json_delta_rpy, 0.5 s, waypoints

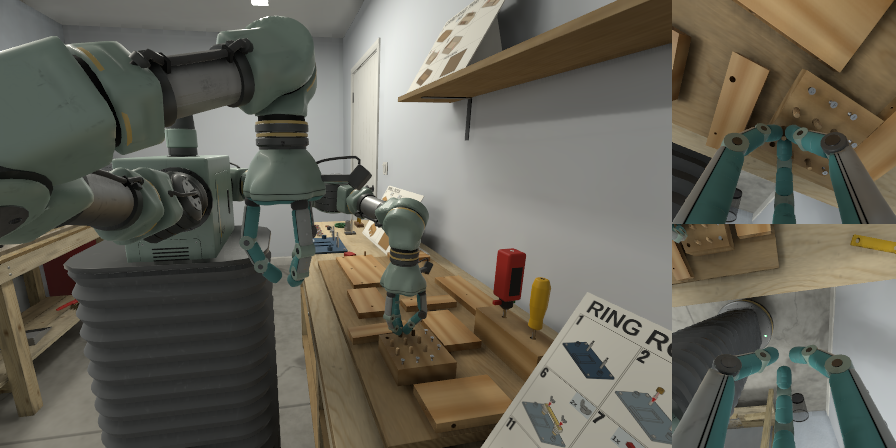R 251 -420 314, 0 0 -100, -59 -81 0, 16, tips 0 -16 147, 14 8 146, -14 8 146. L 489 -194 82, 0 0 -100, 88 -47 0, 5, tips 0 10 147, 9 -5 147, -9 -5 146. Base. Camera 251 -808 462, 15 96 -22, 99 -16 -1

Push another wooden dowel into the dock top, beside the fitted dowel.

{"right": {"position": {"x": -0.5, "y": -0.4, "z": 0.0}, "thumb": {"thumb_x": 0.0, "thumb_y": 0.0, "thumb_z": -0.3}, "index": {"index_x": 0.4, "index_y": -0.1, "index_z": -0.1}, "middle": {"middle_x": -0.2, "middle_y": 0.3, "middle_z": 0.1}}, "left": {"position": {"x": -3.0, "y": 62.2, "z": 42.6}, "rotation": {"roll": 0.0, "pitch": 0.0, "yaw": -0.1}, "grip": 0.00, "thumb": {"thumb_x": 0.0, "thumb_y": -1.4, "thumb_z": -0.9}, "index": {"index_x": -2.4, "index_y": 1.7, "index_z": -1.6}, "middle": {"middle_x": 2.8, "middle_y": 1.0, "middle_z": -1.5}}, "base": {"forward": 0.0, "left": 0.1, "turn_left": 0.0}}
